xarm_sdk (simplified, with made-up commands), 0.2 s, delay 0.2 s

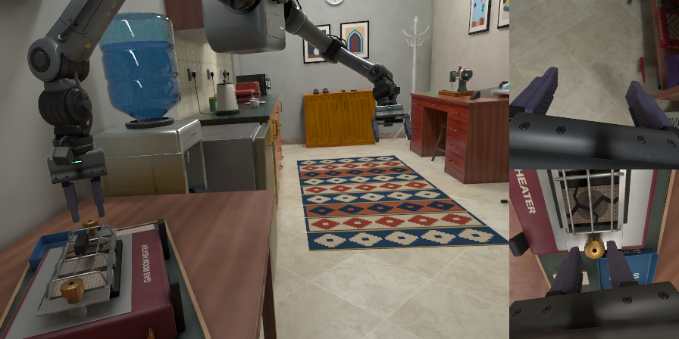R -141 -650 142, 0 0 -100, -72 -69 0, 35. L 443 139 140, 14 -73 -67, -99 -17 -3, 94. Base. Camera 403 -1167 378, -33 91 -25, 94 32 -8
right.set_servo_cartesian([-141.4, -649.7, 141.8, -180.0, -0.1, -46.4])
right.set_gripper_position(317)
left.set_servo_cartesian([443.2, 139.1, 139.8, -177.6, -47.7, -82.3])
left.set_gripper_position(850)
base.move(0.0, 0.0, 0.0)

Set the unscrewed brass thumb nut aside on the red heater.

right.set_servo_cartesian([-141.1, -649.8, 141.2, -180.0, -0.1, -62.8])
left.set_servo_cartesian([443.1, 139.1, 139.6, -177.6, -47.7, -82.3])
base.move(0.1, 0.0, 0.0)
